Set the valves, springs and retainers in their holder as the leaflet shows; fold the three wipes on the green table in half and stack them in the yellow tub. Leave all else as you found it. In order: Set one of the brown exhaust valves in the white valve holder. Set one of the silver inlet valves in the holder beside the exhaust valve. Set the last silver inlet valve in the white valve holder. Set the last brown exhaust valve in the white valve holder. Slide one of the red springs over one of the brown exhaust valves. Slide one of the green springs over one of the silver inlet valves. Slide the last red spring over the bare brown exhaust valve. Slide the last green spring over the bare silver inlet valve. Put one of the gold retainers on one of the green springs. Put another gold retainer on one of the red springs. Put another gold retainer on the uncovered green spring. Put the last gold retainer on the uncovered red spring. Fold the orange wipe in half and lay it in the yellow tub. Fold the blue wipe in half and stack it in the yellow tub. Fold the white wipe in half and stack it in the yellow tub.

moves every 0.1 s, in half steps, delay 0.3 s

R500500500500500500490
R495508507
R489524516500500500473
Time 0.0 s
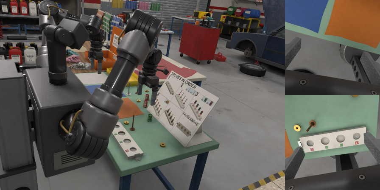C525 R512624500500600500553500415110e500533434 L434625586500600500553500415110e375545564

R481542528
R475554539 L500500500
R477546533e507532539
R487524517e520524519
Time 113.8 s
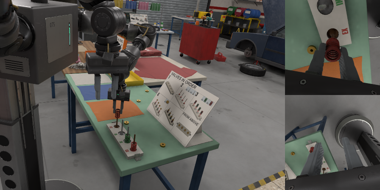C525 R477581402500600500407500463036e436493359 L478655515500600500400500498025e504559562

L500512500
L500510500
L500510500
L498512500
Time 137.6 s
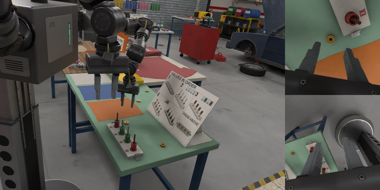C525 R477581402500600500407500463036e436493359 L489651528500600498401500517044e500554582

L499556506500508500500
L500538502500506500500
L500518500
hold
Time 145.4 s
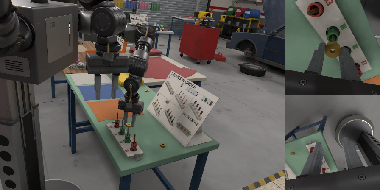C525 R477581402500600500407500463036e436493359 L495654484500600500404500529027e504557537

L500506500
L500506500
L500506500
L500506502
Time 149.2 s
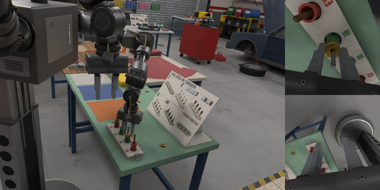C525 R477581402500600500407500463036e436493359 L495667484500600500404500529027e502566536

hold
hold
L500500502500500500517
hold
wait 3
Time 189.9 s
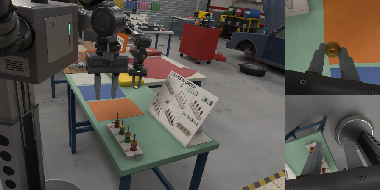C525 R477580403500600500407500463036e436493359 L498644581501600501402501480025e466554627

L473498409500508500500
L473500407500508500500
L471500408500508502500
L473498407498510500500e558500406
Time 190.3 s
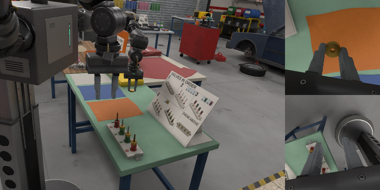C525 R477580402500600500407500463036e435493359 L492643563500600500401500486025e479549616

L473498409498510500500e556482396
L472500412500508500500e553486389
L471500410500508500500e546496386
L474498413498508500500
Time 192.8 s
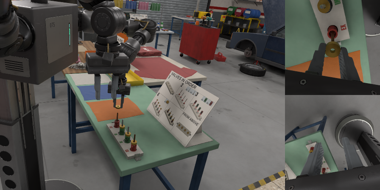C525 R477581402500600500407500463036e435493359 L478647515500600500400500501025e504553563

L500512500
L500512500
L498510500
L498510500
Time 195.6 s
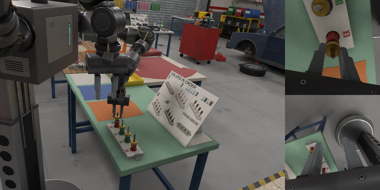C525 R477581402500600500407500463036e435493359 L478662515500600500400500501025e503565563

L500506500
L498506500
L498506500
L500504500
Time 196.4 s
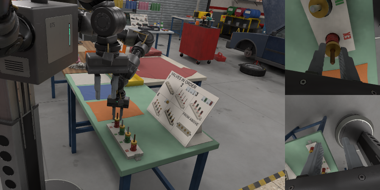C525 R477581402500600500407500463036e435493359 L478665515500600500400500501025e502568563

L500502500
L500502500
L500502500
L500502500
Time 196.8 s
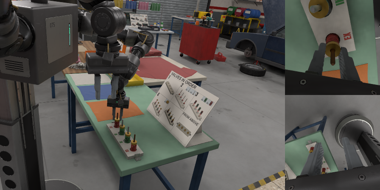C525 R477581402500600500407500463036e435493359 L478666515500600500400500501025e502568563

L498502500
L498502500
L500504500
L500500500
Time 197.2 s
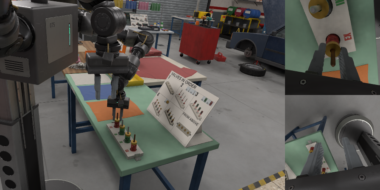C525 R477581402500600500407500463036e435493359 L478666515500600500400500501025e502569563

hold
hold
hold
hold
hold
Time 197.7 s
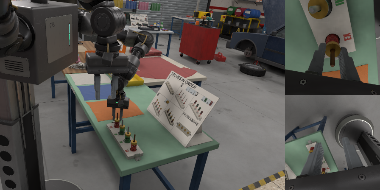C525 R477581402500600500407500463036e435493359 L478666515500600500400500501025e502569563

L500500500500500500519
hold
hold
hold
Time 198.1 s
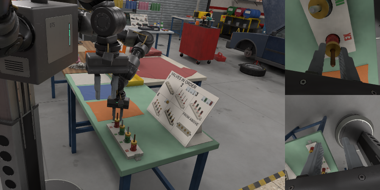C525 R477581402500600500407500463036e435493359 L478666515500600500400500501025e502569563

hold
hold
L498480500
L498460500
L500436500
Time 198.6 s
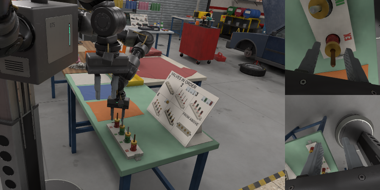C525 R477581402500600500407500463036e435493359 L478667515500600500400500501044e502569563

L500424502500500500503
L503416504
L505416507500500500504e505418507
L508418511e501402506
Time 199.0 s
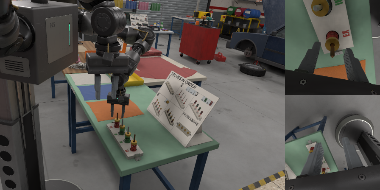C525 R477581402500600500407500463036e435493359 L477659515500600500400500501044e503563563

L509418515500500502504e494400511
L509424515e489414520
L509434515
L506450511
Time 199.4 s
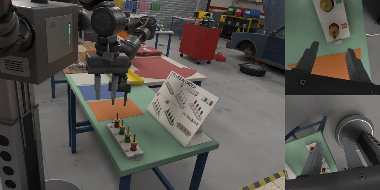C525 R477581402500600500407500463036e435493359 L479642516501600499400501501050e504546565

L503464508
L503482504
hold
L500500500
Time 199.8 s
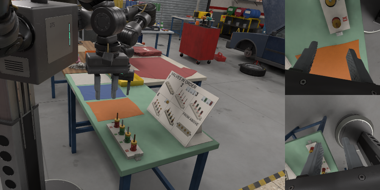C525 R477581402500600500407500463036e435493359 L480628519500600500400500501054e502532569

hold
hold
B500500498
B500500492
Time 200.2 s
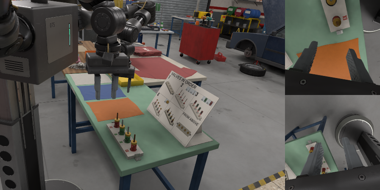C525 R477581402500600500407500463036e435493359 L481626520500600500400500501054e501530570

B500500482
B500500472
R497500496 L499500496502502500500 B500500463
B500500456
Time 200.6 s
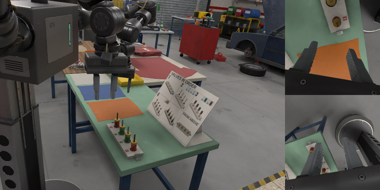C525 R476580401500600500407500464036e434493358 L481626519500600500400500503054e502530569

B500500448
R498500498 B500500441
B500500434
B500500428
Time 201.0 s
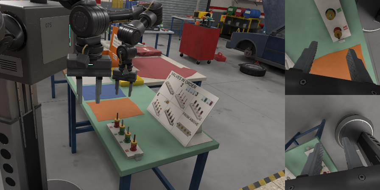C525 R465581391500600500403500475036e421493354 L484626507500600500401500515054e510530556

R498500498 L500498498 B500500425
B500500421
B500500419
B500500416
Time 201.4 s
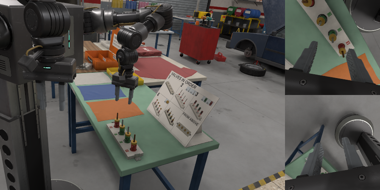C525 R444581377500600500400500495036e394493349 L485626487500600500406500534054e520530531

L498500500 B500500416
B500500417
B500500419
B500500420
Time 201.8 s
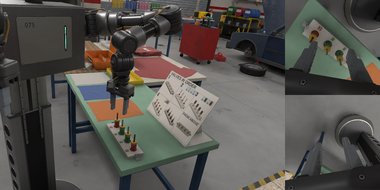C525 R415581366500600500402500519036e361493351 L482626462500600500417500556054e526530497

B500500424
B500500429
B500500434
B500500441
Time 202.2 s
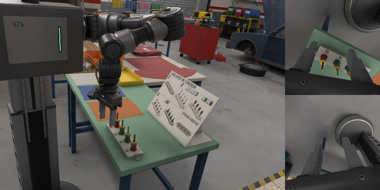C525 R385581362500600500409500541036e328493360 L472626440500600501433500574054e524530463

L502500502 B500500449
B500500457
B500500466
R504500501 L502500502 B500500474
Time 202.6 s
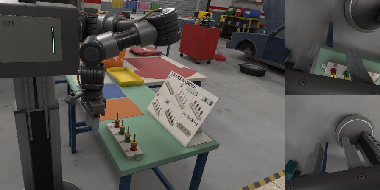C525 R361581364501600500418500558036e304493374 L461626424500600500448500585054e516530436

B500500484
R504498499 L502500502 B500500492
L502500502 B496500499
B487500501
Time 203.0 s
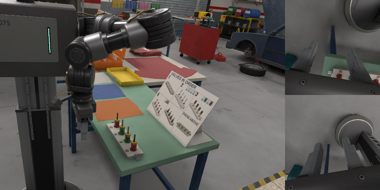C525 R349581366501600500424500565036e292493383 L455626417500600500456500590054e510530422

B477500501
B467500500
B458500500
B450500500
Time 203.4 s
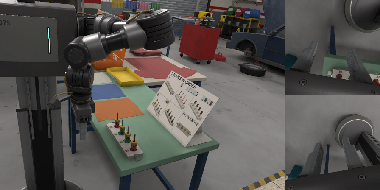C525 R348581368500600500425500566036e290493386 L454626419500600501457499590054e508530423

B444500500
R500500502 B438500500
B433500501
B431500501
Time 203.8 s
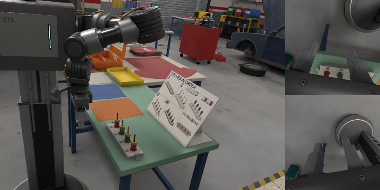C525 R342580387500600500425500566036e285493402 L448626437500600500457500590054e503530439

B430500500
B430500500
B431500500
B435500500
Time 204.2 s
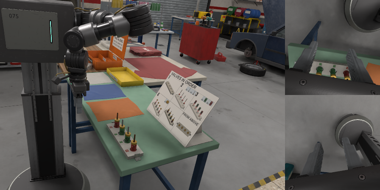C525 R333580414500600500425500566036e276493428 L439626465500600500456500590054e494530465

B439500500
B444500500
B452500500
B460500500
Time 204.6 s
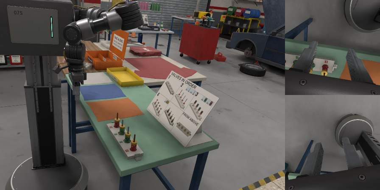C525 R323580441500600500425500566036e267493455 L429626492500600500456500590054e485530492

B469500500
B479500500
B490500500
B497500502
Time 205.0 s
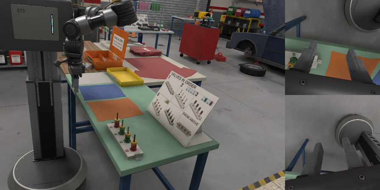C525 R317580460501600500425501566036e260493475 L423625511500600500456500590054e478530512

B500500508
B501500516
B501500524
R503498504 B500500530
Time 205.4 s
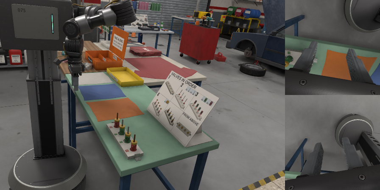C525 R316580463500600500424501565036e258493480 L422625514500600500456500590054e476530518

L503500504498498500500 B499500537
B500500545
R502500500 B500500551
R504500499 B500500557
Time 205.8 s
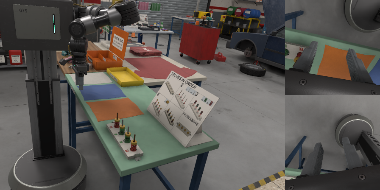C525 R326581461500600500420500560036e265493475 L427626519500600500449500586054e480530526

L502500502 B500500563
B500500568
B500500571
B500500576
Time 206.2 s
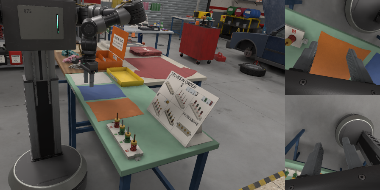C525 R346581458500600500411500546036e283493463 L437626532500600500436500577054e488530546

B500500579
B500500583
B500500585
B500500586
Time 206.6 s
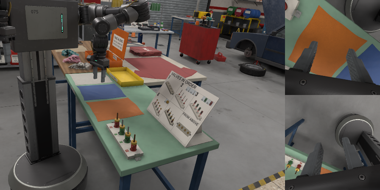C525 R373581460500600500404500526036e310493452 L446626552500600500421500561054e493530575

B500500586
B500500587
R500500500 B500500586
B500500584
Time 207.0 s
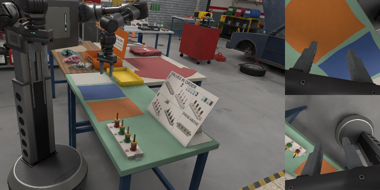C525 R404581470500600500400500502036e344493446 L452626577500600500408500540054e491530611

B500500581
B500500579
B500500575
B500500571
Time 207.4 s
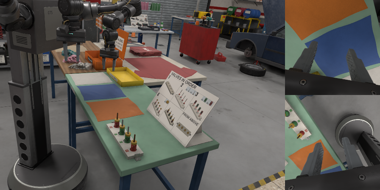C525 R431581487500600500403500477036e379493449 L451626602500600500401500516054e481530645

B500500566
B500500561
R498498498 B500500555
B500500549
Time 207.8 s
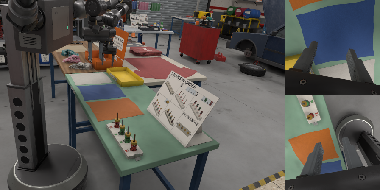C525 R450581507500600500410500456036e409493459 L445626624500600500400500494054e464530672

B500500543
B500500535
L500500498 B500500527
B500500520
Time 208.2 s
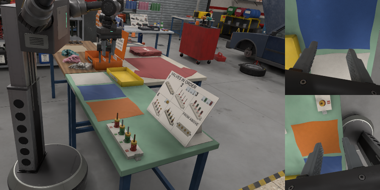C525 R462580523500600500418500442036e429493470 L438626638500600500402500478054e448530690

R499502496 B500500513
L502498498
hold
hold
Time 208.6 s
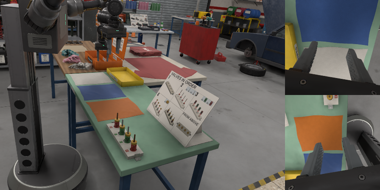C525 R466580532500600500423500437036e439493477 L434626645500600500404500471054e439530698

hold
hold
hold
R503518508500502500503 L506506487500498500500
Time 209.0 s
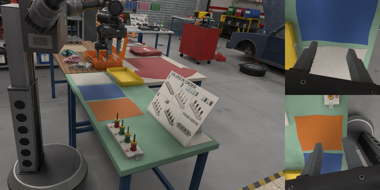C525 R466581532500600500423500436036e440493478 L433625645500600500404500471054e438530699

R507542515500504500505 L513514469500496500500
R514566522500506500500 L522524451500494500500
R519582525500508500503 L526528440500492500500
R519588529500508500500e560562530 L529530436500490500500
R518586529500508500504e558570530 L527530436500490500500
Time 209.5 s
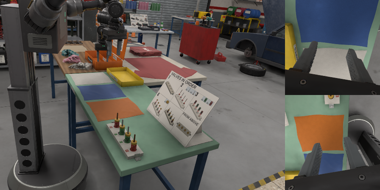C525 R467584533500600500422500437041e443495479 L434627642500600500405500470054e440531696

R514586530500508500500e551562533 L527530436500492500500
R514586530502508500503 L525530436500492498500
R516588532502508498500 L527530436498490498500
R518588531500508498503 L527530436498490500500
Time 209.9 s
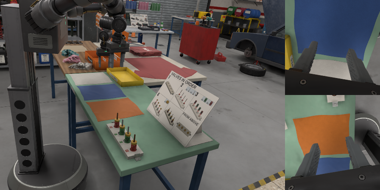C525 R471602539500600500419500442048e455507486 L440633629500600501407500463054e446537683

R518586529500508500500 L527530438500492500500
R516588530500508500500 L525532438500492498500e511522437
R514588524500506500500 L526534440500492498500
R512588520500504498500e522582522 L525538445500492500500
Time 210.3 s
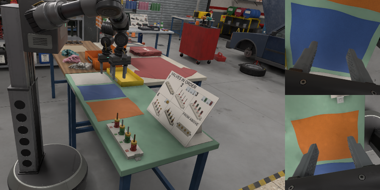C525 R474620545500600500415500447054e464519494 L446639616500600500410500457054e450543670

R511590514502504498500 L520546456500494500500
R508592511502502500503 L518554462
R507586507 L515556471
R507574505e504564511 L513552479e495526485
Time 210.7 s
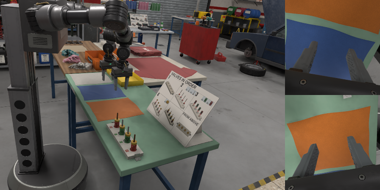C525 R477639551500600499413499450054e470534501 L451646604500600500412500452054e452549657

R505556503e498560500 L508542488e497530482
R502538502e498544498 L504530489
R500520500 L501516494
hold
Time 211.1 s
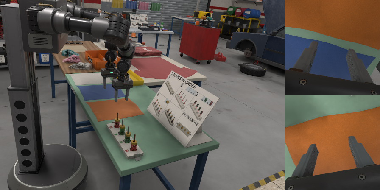C525 R479657552499600500413499451057e471549504 L455658598500600500413500451054e451557650

hold
hold
hold
R502510498 L500510500
